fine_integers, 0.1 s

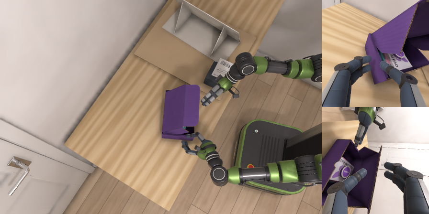R 602 51 1016, 54 80 -25, 4 27 96, 39, tips 0 -28 145, 12 28 146, -12 27 147. L 637 210 885, 79 -32 -52, -19 -94 28, 18, tips 0 18 146, 12 -17 146, -12 -16 146. Base. Camera 679 510 2144, 9 -32 -94, -96 -26 0
60239,5119,101631,5166,21358,15935,3859,0,-2817,14534,1151,2799,14640,-1152,2704,14658,63697,21017,88507,24803,-624,13011,1805,0,1845,14573,1151,-1715,14645,-1152,-1625,14606,0,0,0

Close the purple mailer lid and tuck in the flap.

60655,6796,104332,7998,22434,14633,3846,0,-2762,14539,1152,2713,14628,-1151,2693,14665,63635,20878,87006,25170,-679,12821,1447,0,1467,14565,1151,-1726,14640,-1151,-1649,14604,-5,-17,-4
